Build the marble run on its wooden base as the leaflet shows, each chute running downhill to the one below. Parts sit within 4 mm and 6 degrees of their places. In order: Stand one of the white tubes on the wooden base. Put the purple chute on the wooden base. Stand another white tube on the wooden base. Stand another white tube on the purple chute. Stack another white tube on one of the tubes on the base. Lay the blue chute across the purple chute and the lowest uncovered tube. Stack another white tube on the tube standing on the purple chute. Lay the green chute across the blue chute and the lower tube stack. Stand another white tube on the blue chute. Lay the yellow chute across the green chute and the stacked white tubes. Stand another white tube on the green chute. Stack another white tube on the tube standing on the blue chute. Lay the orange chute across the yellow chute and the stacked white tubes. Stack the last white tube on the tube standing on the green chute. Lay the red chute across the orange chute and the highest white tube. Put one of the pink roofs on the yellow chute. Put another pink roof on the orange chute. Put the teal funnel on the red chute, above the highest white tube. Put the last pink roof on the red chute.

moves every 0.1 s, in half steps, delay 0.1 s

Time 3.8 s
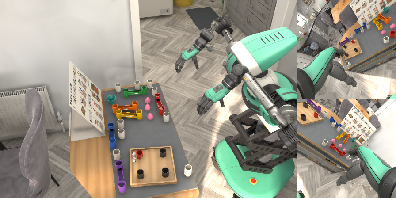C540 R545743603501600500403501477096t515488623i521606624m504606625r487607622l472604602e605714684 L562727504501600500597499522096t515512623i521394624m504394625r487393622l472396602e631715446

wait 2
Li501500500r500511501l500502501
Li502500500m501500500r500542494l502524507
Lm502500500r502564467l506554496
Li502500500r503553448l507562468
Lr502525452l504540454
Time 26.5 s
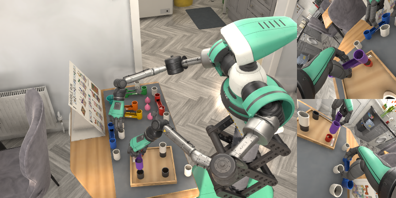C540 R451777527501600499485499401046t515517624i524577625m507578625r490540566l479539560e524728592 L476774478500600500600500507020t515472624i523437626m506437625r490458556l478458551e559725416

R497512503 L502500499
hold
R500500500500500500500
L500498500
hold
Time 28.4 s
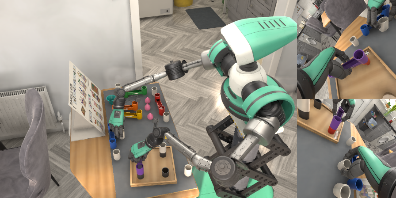C540 R450791527501600500486500401030t515523624i524567626m507569625r490540566l479539560e525732588 L476785478498600501600502506020t515472624i523437626m506437625r490458556l478458551e561730417

R500500500t500510498i499496499m499497499r500500499l500500499
Rt502522494i499493497m499494497r500500497l500500497
Rt503527492i498489497m500489496 L502504499
Ri498488496m500488495r500500497 Lt502476492i498514495m500512495r499499500
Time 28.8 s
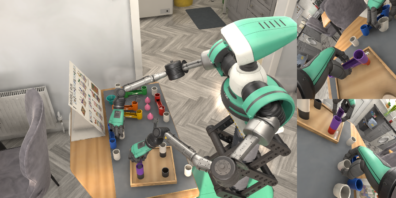C540 R450791527501600500486500401028t515525624i524567625m506568625r490540564l479539558e525732588 L476785478498600501600502506020t515472624i523437626m506437625r490458556l478458551e561730417

Ri498487497m500487496r500500497l501501498 Lt501481494i499510496m500509496
Ri498487496m500487495l501501498 Lt500494499i500504499m500503499r500499500
R500498500r500500497l501501498 L503502501t500501500i500499500m499500500r501501500
R500486500r500500497l500500498 Lt500501500i500499500m499499500
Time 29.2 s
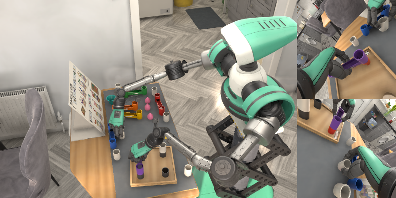C540 R450791527501600500486500401027t515525624i524566625m507568625r490540561l479540555e525732588 L476785478498600501600502506022t515473624i524436626m506436625r490457556l478458551e561730417

R502470499 L503500501t500502500i499498500m500498500
R506442494m499488496r500501497l500500498e496480525 Lt500502500i500498500m500498500
R515422484e498474530 L500496500t500505500i500493500m500494500r500500501l500501501
R532412465 L500486500t500505500i500493500m500493500r500502503
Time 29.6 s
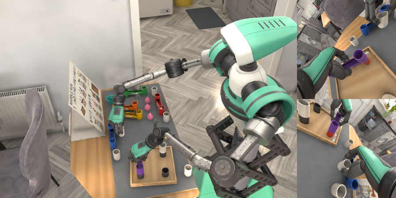C540 R452781526500600500485500401027t515525624i523566625m506567625r490541557l479540553e524729592 L476785478498600501600502506028t515476624i524433626m506433625r491458556l478458551e560730417

R547414447t503525492r500501499l500501499 L499472498m500495500r499501506l501502505
R561430432 L504456492t500501500i500498500r499501504l501501504e500476487
R568446423 L503442480t500502500i500498500m500498500r500500503l501502506
R574462416r499501499l500501499 L508444450t500505500i500495500m500495500r500500502
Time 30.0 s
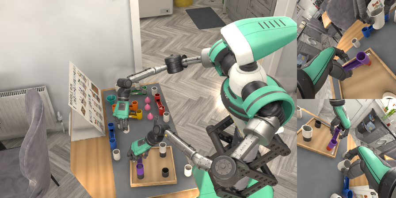C540 R463766514500600500485500401027t515525624i523566625m506567625r490542557l478541552e524726595 L476777477498600501600502506037t515479624i524427626m506428625r490460561l479460556e561726415

R578472415 L513456423500502500500r500500502l500501504
R577480413 L518472400r500500502l500500502
R578488410 L519482393499504498500r500500502
R578496410e491504469 L520494389r500500502e562472448
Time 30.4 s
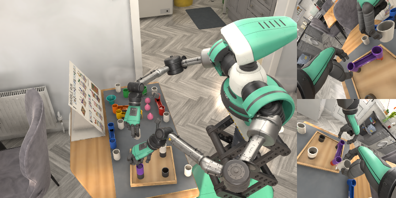C540 R479762496500600500485500401027t515525624i523566625m506567625r490542556l478542551e523728591 L480770459498600501600502504046t515484624i523422626m506423625r490460564l479461559e571721404

R579500412 L520498389499502498500r500500502e562470454
R577506413 L519504391499502498500
R577508413 L519504398
R578518415 L516508409499502498500
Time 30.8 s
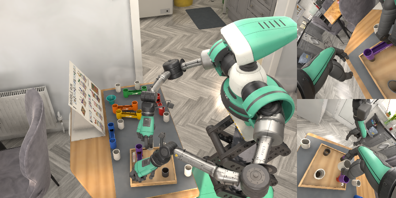C540 R495763479501600500485500401027t515525624i523566625m506567625r490542556l478542551e522729582 L483771437499600500600501503046t515484624i523422626m506423625r490460566l479461559e583716396

R573522419 L514506425
R559532434 L510504450
R541538455 L506502470
R522536477 L502502489
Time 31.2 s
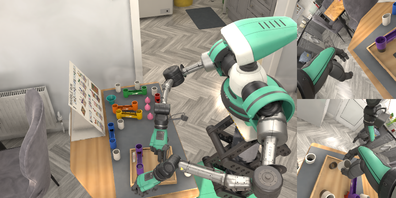C540 R508769465501600500485501401027t515525624i523566625m506567625r490542556l478542551e523733572 L486772425499600500600501502046t515484624i523422626m506423625r490460566l479461559e589715394

R508526493 L501500496
R501516502
hold
hold
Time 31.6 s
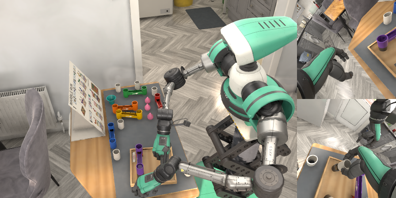C540 R508773464501600500485500401027t515525624i523566625m506567625r490542556l478542551e524735571 L486772425499600500600501502046t515484624i523422626m506423625r490460566l479461559e589715394

hold
R502510499499500503500
R504520499497500503500
R502526499
R500524500496500501500
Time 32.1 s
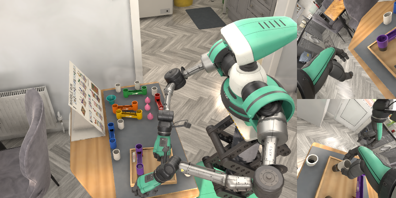C540 R509776464499600499485499401027t515525624i523566625m506567625r490542556l478542551e525736572 L486772425499600500600501502046t515484624i523422626m506423625r490460566l479461559e589715394

R500522500498500501500
R500518500
R500514500
R501514502
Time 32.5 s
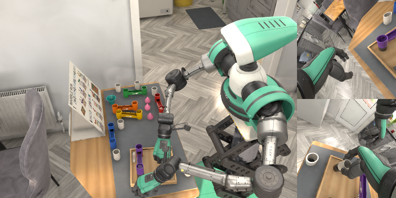C540 R509780464499600498485498401027t515525624i523566625m506567625r490542556l478542551e526738572 L486772425499600500600501502046t515484624i523422626m506423625r490460566l479461559e589715394

R500512500
R500512500
hold
hold
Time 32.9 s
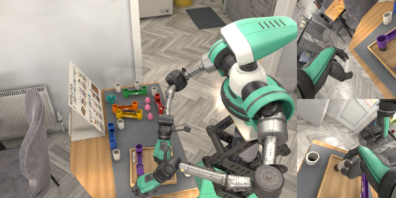C540 R509782464499600498485498401027t515525624i523566625m506567625r490542556l478542551e526739572 L486772425499600500600501502046t515484624i523422626m506423625r490460566l479461559e589715394

R500502500t501519495i499491498m500491497
Rt500507499i500497499m500497499
R500500500t500499500i500501500m500501500
Rt500499500i500501500m500501500
Rt500498500i500502500m500502500
R500496500t500498500i500502500m500502500 L499500503
R500486500t500495500i500507500m500506500r500499501l500499501 L493498511
R499472503t500498500i500504500m500503500r500498503 L485498524
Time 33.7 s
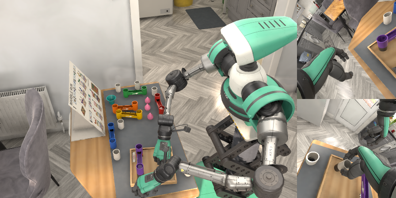C540 R509781464499600498485498401033t515522624i524569625m506570625r490542556l478542551e526738572 L485772425499600500600501502046t515484624i523422626m506423625r490460566l479461559e589715394

R497460516t500495500i500507500m500506500r500498506l501497503 L473498548500502500500
R493454534500502500500l501498506e488478532 L460498572
R485462565500504500500i500504500l500500504 L448498591e426516537
R477478595500508500500t500499500r500500502l500500503 L444498599
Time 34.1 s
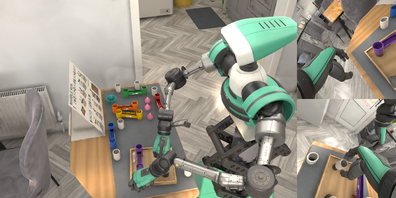C540 R508773468499600498484497401045t515517624i524576625m506576625r490540562l478539555e524735579 L479772436500600501600500501046t515484624i523422626m506423625r490460566l479461559e578718399

R474490611501512497500r500500502l500500502 L441496602
R475492615501512497500l501499503 L443498601
R475494613502514499500r500500502l501500502 L443500601
R475496613500514500500r500500502 L443502601e427506575
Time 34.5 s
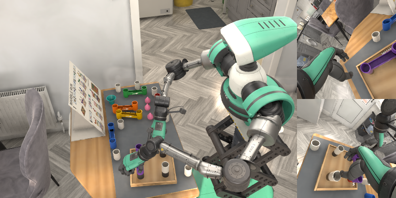C540 R502771490499600498477498403046t515516624i524577625m506577625r490540564l478539559e529733599 L467772456500600500600500501046t515484624i523422626m506423625r490460566l479461559e562722411

R475496615500514500500r500500502 L441502602e429502581
R475498615501514497500 L443502601e435500587
R473498616501514497500 L445508600
R473498614502514499500 L445510596
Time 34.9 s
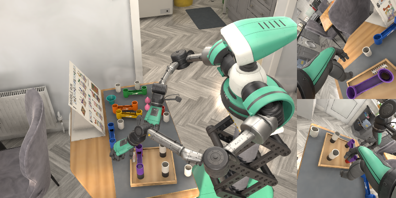C540 R497771513499600498467498406046t515516624i524577625m506577625r490540566l479539559e538727617 L455772477501600500600499501046t515484624i523422626m506423625r490460566l479461559e548722429

R475500615502514499500 L453516583
R475500613499514498500 L463518564
R475500613499514498500 L477522536
R475500613502514499500 L490520514
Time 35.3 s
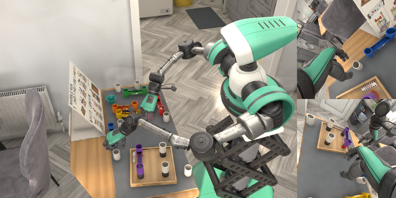C540 R491771537499600498458498409046t515516624i524577625m506577625r490540566l479539559e550719631 L446776493500600500600500501046t515484624i523422626m506423625r490460566l479461559e542722446

R475502615502514499500 L498514501
R475500613502514499500
R475502613502514499500
R473502614500514500500
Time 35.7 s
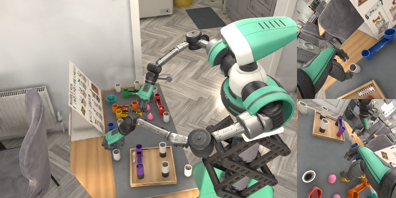C540 R486771560499600499449499414046t515516624i524577625m506577625r490540566l479539559e560710638 L445778493500600500600500501046t515484624i523422626m506423625r490460566l479461559e542723447

R473504616500514500500
R475504615500514500500
R475504615502514499500
R475504613502514499500
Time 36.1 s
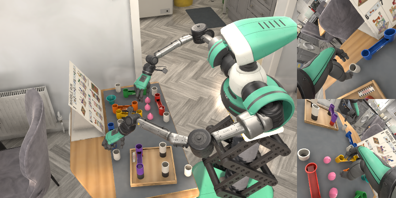C540 R480772583499600498441498420046t515516624i524577625m506577625r490540566l479539559e566703641 L445778493500600500600500501046t515484624i523422626m506423625r490460566l479461559e542723447

R475504613501514497500
R475506615499514498500
R475506615500514500500
R476508612502514499500
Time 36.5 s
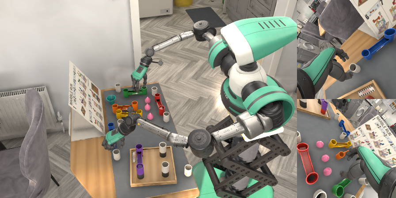C540 R475773606500600498433499426046t515516624i524577625m506577625r490540566l479539559e568702642 L445778493500600500600500501046t515484624i523422626m506423625r490460566l479461559e542723447

R476510611502514499500
R476514606502512499500
R482516591502510499500
R485518571
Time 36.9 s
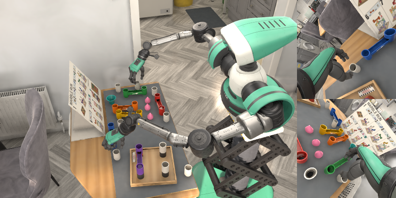C540 R469776628501600498427499432046t515516624i524577625m506577625r490540566l479539559e564706640 L445778493500600500600500501046t515484624i523422626m506423625r490460566l479461559e542723447

R490518544
R495516523
R499510509
hold
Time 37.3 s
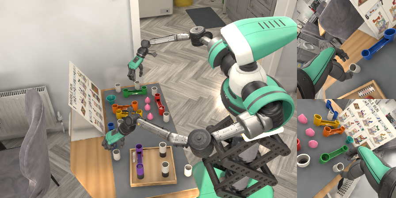C540 R467779636501600499426500433046t515516624i524577625m506577625r490540566l479539559e562710639 L445778493500600500600500501046t515484624i523422626m506423625r490460566l479461559e542723447

hold
hold
hold
L501516502
L501534502502500499500
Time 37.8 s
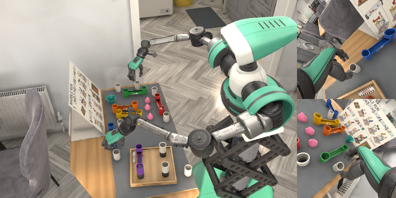C540 R467780637501600499426500433046t515516624i524577625m506577625r490540566l479539559e562710639 L445779493499600500600500501046t515484624i523422626m506423625r490460566l479461559e542724447

L503548501
L501550502t500497500i500503500m500503500
L501542502t500495500i500506500m500505500
R500498500 L502530499m500505500
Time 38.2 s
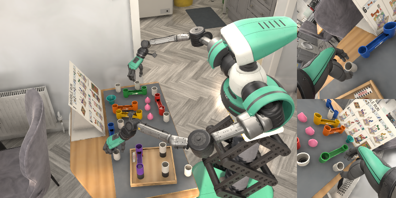C540 R467780637501600499426500433046t515516624i524577625m506577625r490540566l479539559e562710639 L445789494500600501600500501042t515482624i523425626m506425625r490460566l479461559e543727450

L500514500t500496500i500506500m500505500
Lt500496500i500506500m500505500
Li500506500m500505500
Lt500496500i500506500m500505500
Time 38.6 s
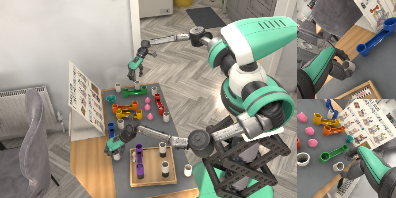C540 R467779637501600499426500433046t515516624i524577625m506577625r490540566l479539559e562710639 L445790494500600501600500501031t515478624i524432626m506431626r490460566l479461559e543728451

Lt500501500i500506500m500501500
Lt500494499i500503499m500503499
Lt501484496i499507497m500507497r500500497l500500498
Lt503474492i498510496m500511495l501500497
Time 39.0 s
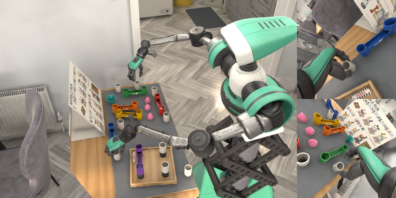C540 R467779637501600499426500433046t515516624i524577625m506577625r490540566l479539559e562710639 L445790494500600501600500501028t515477624i524435625m506433625r490460566l479461559e543728450

Lt503474492i498512496m500512495
Lt503474492i498513496r500500497l501499497
Lr500500497
L500488500l500500498e496488495
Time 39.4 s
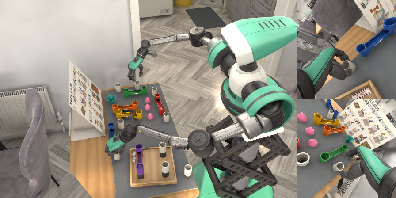C540 R467779637501600499426500433046t515516624i524577625m506577625r490540566l479539559e562710639 L445790494500600501600500501027t515476624i524435625m506433625r490460561l479460555e543728450

L504472501r500500497l500500498
L516448498
L535430498r500499497l500499498
L552416498
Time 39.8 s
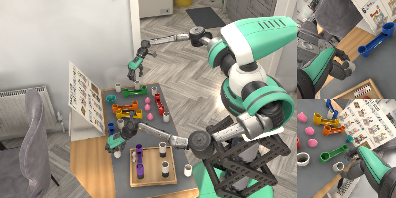C540 R467780637501600499426500433046t515516624i524577625m506577625r490540566l479539559e562710639 L449782494500600501600500502027t515476624i524435625m506433625r491460559l479460553e543725444

L567412497
L576414498r499499499l500499499e517474434
L578418498499500498500
L574430499
